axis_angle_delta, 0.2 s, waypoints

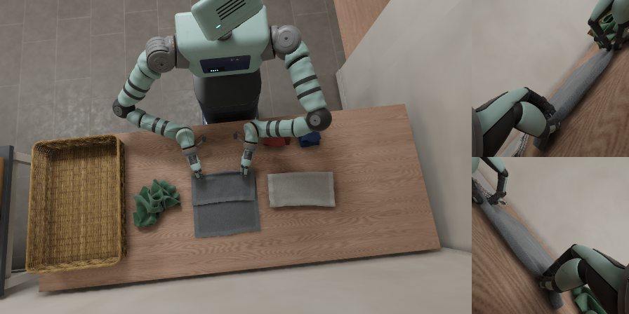R 497 -164 18, 53 9 -84, 83 16 54, 0, tips 12 30 106, 14 43 105, 4 43 107. L 498 32 17, 52 -14 -84, -81 23 -54, 3, tips 14 -34 103, 18 -49 104, 3 -50 105. Base. Camera 659 -4 1186, -20 1 -98, 10 99 -1

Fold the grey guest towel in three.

right position: 0.0 0.0 0.1; rotation: -0.25 0.97 -0.02 0.1; gripper: 0.0; thumb: 0.2 2.2 -0.8; index: 0.2 -1.3 -0.5; middle: 0.0 -0.8 -0.4
left position: 0.0 0.0 0.1; gripper: 0.0; thumb: 0.0 -1.0 -0.4; index: -0.1 0.7 -0.2; middle: 0.0 0.4 -0.1
base: 0.0 0.0 -0.1
